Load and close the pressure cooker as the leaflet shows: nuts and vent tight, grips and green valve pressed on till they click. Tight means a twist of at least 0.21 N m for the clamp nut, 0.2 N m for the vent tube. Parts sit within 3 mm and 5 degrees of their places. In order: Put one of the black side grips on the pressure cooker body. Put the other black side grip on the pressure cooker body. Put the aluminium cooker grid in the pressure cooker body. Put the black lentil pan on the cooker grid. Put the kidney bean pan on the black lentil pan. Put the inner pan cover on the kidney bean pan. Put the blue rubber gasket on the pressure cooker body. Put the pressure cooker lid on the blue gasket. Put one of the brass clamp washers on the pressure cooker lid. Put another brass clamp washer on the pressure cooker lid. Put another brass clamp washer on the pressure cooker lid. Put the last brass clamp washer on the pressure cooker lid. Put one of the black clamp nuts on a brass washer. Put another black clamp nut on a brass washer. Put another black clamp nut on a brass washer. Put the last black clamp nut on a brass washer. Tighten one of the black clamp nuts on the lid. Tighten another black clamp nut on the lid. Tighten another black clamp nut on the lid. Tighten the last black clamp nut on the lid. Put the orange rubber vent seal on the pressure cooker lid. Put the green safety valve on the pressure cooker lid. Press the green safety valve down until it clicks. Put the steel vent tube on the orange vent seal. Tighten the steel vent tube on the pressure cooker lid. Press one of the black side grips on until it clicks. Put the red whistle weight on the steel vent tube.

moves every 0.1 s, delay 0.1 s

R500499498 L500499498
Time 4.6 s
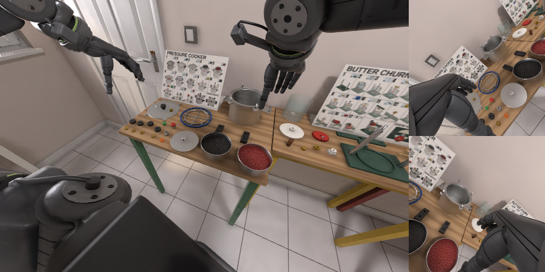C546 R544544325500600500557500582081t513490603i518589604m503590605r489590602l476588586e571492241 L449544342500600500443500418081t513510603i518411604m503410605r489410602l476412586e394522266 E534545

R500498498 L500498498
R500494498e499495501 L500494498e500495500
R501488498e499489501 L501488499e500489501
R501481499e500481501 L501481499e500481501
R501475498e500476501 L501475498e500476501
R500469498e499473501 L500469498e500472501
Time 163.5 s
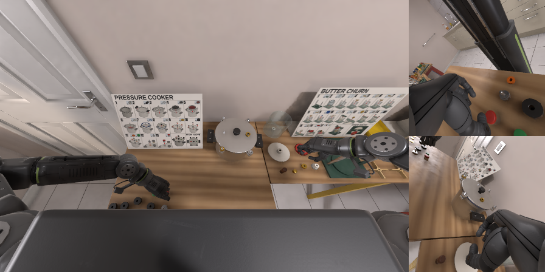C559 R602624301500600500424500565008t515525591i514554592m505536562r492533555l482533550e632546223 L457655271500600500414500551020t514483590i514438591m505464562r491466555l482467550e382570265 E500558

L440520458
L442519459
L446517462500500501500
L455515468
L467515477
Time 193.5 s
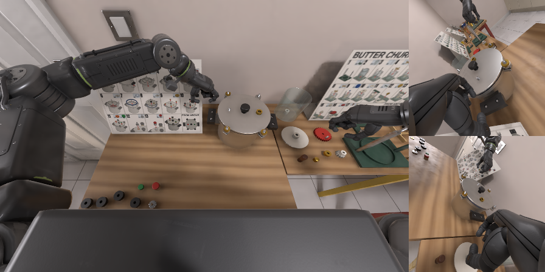C559 R602585301500600500424500565008t515525591i514554592m505536562r492533555l482533550e629543214 L502590337500600501400500491020t514483590i514438592m505464562r492466555l482467550e412551302 E500558

L442514451498508500500
L441514451498508500500e450505450
L441516452498509501500
L441516453499509501500
L441518454499509501500
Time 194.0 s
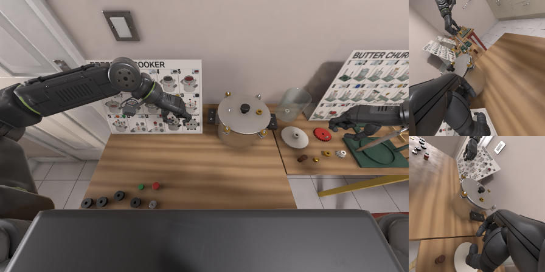C559 R602585301500600500424500565008t515525591i514554592m505536562r492533555l482533550e630543214 L479596318501600501400501502020t514483590i514438592m505464562r492466555l482467550e391554284 E500558

L440518454499509500500
L440518455499509500500
L440519455499509500500
L441519455499509500500
L441520455499509501500
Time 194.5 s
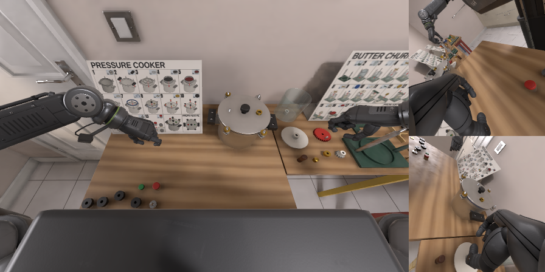C559 R602585301500600500424500565008t515525591i514554592m505536562r492533555l482533550e630543214 L455603301501600501401501514020t514483590i514438592m505464562r492466555l482467550e377554258 E500558

L442520454499509501500
L443520452499509501500e497486435
L445520450499508500500e502486436
L449520446499507500500
L453521443499507500500
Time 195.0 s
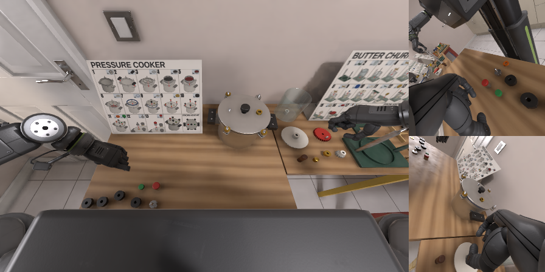C559 R602585301500600500424500565008t515525591i514554592m505536562r492533555l482533550e630543215 L433611284501600500403501526020t514483590i514438592m505464562r492466555l482467550e374549231 E500558

L459522440500506501500
R500500499 L464523438500506501500
L474524440500505501500
L482525446499504501500e515486467
L490526458
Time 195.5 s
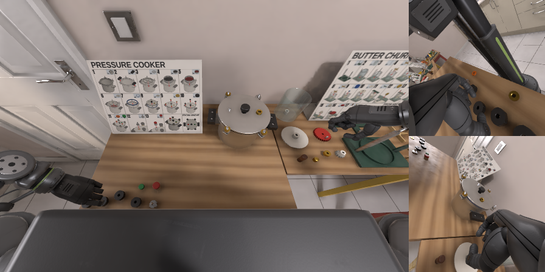C559 R602585301500600500424500565008t515525591i514554592m505536562r492533555l482533550e630543215 L416620261501600501406501533020t514483590i514438592m505464562r492466555l482467550e379541209 E500558

L495525471
L498518484
L499510492
hold
hold
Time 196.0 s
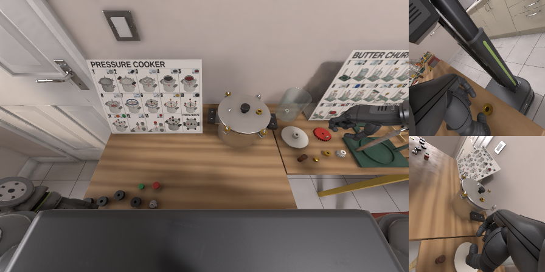C559 R602585301500600500424500565008t515525591i514554592m505536562r492533555l482533550e630543215 L414628249500600500406500535020t514483590i514438592m505464562r492466555l482467550e381539204 E500558

hold
hold
hold
L500500501
L501500501
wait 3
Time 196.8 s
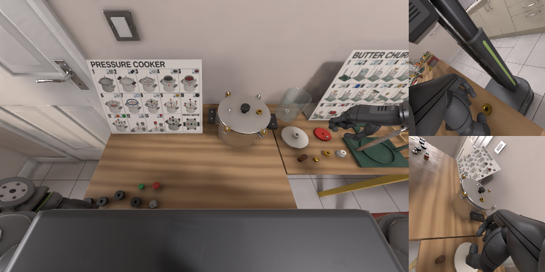C559 R602585301500600500424500565008t515525591i514554592m505536562r492533555l482533550e630543215 L414628249500600500406500535020t514483590i514438592m505464562r492466555l482467550e381539205 E500558

L500507500
L500514500
L500519500
L500520499
L500517500501500500500
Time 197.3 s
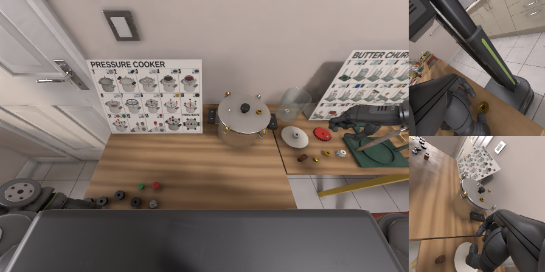C559 R602585301500600500424500565008t515525591i514554592m505536562r492533555l482533550e630543215 L414632250500600500406500535020t514483590i514438592m505464562r492466555l482467550e380540207 E500558

L500512499
L500507499
hold
hold
Lt500497500i500502501
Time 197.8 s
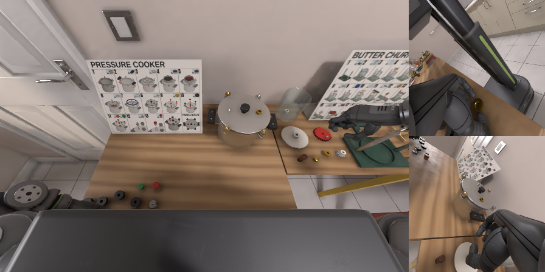C559 R602585301500600500424500565008t515525591i514554592m505536562r492533555l482533550e630543215 L414636250500600500406500535020t514483590i514439591m505464562r492466555l482467550e378542210 E500558

Lt501492500i501508501
Li500505501
Lt500496499i500504499m500500499r500500499
Lt500493497i501507497m500500497r500500497l501500498
Lt501491496i502509496
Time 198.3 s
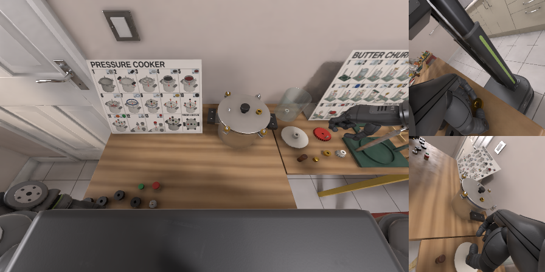C559 R602585301500600500424500565008t515525591i514554592m505536562r492533555l482533550e630543215 L414636250500600500406500535010t514476590i515444590m505464561r492466555l482467550e378542210 E500558

Lm500500497
Lt501490497i501510497m500500497r500500498l500500498
Lr500500498
Lt501490496m500500497r500500498l500500498
Li502510496r500500498l500499498
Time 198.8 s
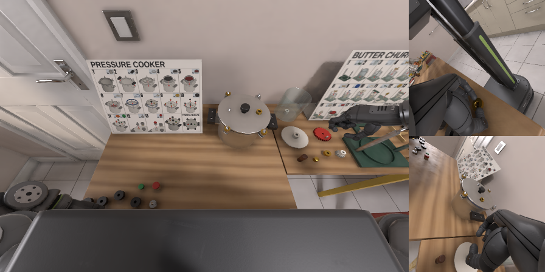C559 R602585301500600500424500565008t515525591i514554592m505536562r492533555l482533550e630543215 L414636250500600500406500535008t514475590i515446591m505464557r492466551l482467546e379542210 E500558

hold
Lm500499498r500499498l500499498
L500499500
L500496500
L501490501
L503485503t501489495m500499499r500499499l500499499
L507479509
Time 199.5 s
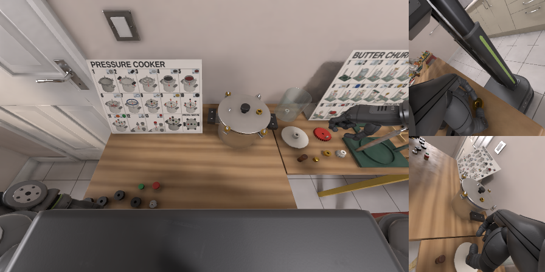C559 R602585301500600500424500565008t515525591i514554592m505536562r492533555l482533550e630543215 L414635250500600500406500535009t515475590i515446591m505463553r492465548l482465544e379541209 E500558

L514475517500499500500
L521472525500498500500e497504504
L529472532500496500500e494510513
L534474536500495499500
L538476538500494499500
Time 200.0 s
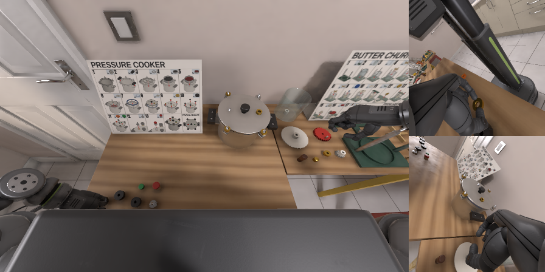C559 R602585301500600500424500565008t515525591i514554592m505536562r492533555l482533550e630543215 L420626257500600500406500533009t515475590i515446591m505462552r492465547l482464543e379542210 E500558

L540477539500494499500
L541478539500493499500
L542479538500492500500
L543478536500492499500
L544478535500492499500
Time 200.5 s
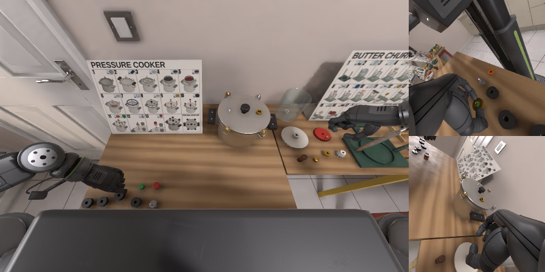C559 R602585301500600500424500565008t515525591i514554592m505536562r492533555l482533550e630543215 L436617272500600500403500525009t515475590i515446591m505462552r492465547l482464543e375547224 E500558

L544477534501491499500
L545477533501491499500
L546476532501491499500
L547476531501491499500
L547476529500490499500
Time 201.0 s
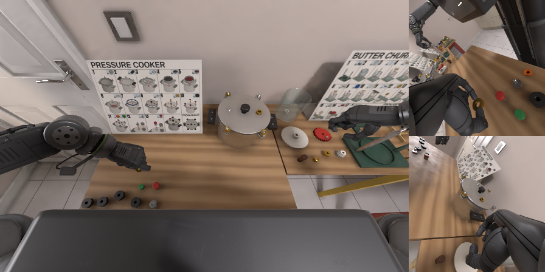C559 R602585301500600500424500565008t515525591i514554592m505536562r492533555l482533550e630543215 L453608285500600500401500514009t515475590i515446591m505462552r492465547l482464543e374553246 E500558

L548476528500490499500
L548477528500490499500e522499560
L549477528501490500500
L549478528501489500500
L549480528501489500500
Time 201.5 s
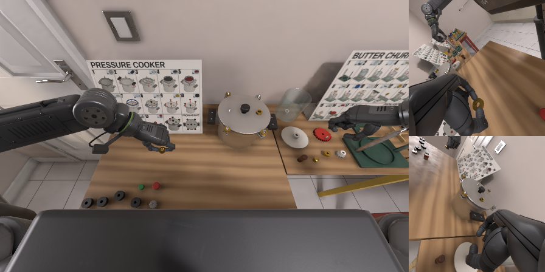C559 R602585301500600500424500565008t515525591i514554592m505536562r492533555l482533550e630543214 L472598297500600499400500501009t515475590i515446591m505462552r492465547l482464543e382554270 E500558

L549481529501489499500
L549484530501490499500
L549485532501490499500e543491546
L549488532501490499500e544489541
L549489533501490499500
